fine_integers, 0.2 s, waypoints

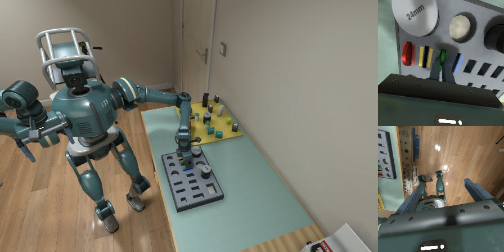R 355 -218 455, 0 0 -100, 0 -100 0, 110. L 452 294 54, 3 6 -100, 91 -42 0, 8. Base. Camera 1002 -220 984, -54 52 -66, 68 73 2
35488,-21804,45468,-31414,0,-2,11000,45211,29383,5366,-26185,-16761,-847,758,0,0,0

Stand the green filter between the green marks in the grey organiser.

35490,-21806,45466,-31413,0,-2,11000,45203,29383,5381,-26183,-16761,-842,1529,-6,-4,1
